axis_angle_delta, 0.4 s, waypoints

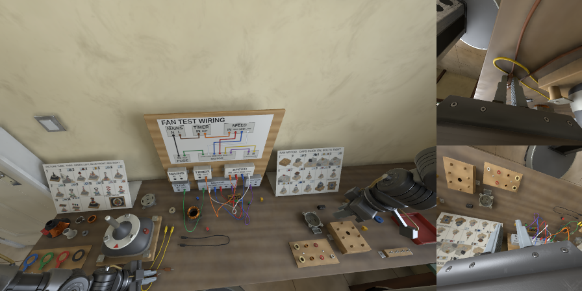R 325 -448 352, 17 11 -98, -48 88 1, 28. L 247 270 22, 15 -53 -83, 96 26 0, 11. Base. Camera 134 -6 864, 74 -6 -67, -7 -100 0

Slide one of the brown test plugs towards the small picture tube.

right position: 0.0 0.0 0.0
left position: -0.9 0.9 0.0; rotation: 0.18 0.16 -0.97 2.9; gripper: 0.0
base: 0.0 0.0 0.0
